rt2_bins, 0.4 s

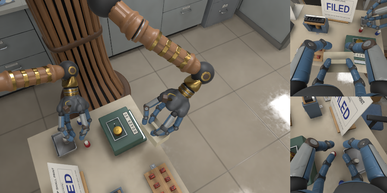R 593 -282 113, 65 -34 -69, -76 -41 -51, 42, tips 0 -31 179, 31 0 179, 0 31 179, -31 0 179. L 780 -12 215, 2 -74 -67, -69 -50 53, 61, tips 0 39 179, 40 0 179, 3 -41 179, -41 3 179. Camera 1051 -263 995, -44 33 -84, 57 82 3

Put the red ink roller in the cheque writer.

0 141 145 119 129 129 139 200 128 128 128 128 128 128 128 128 128 128 128 128 128 128 128 128 128 128 195 128 128 128 128 128 128 128 128 128 128 128 128
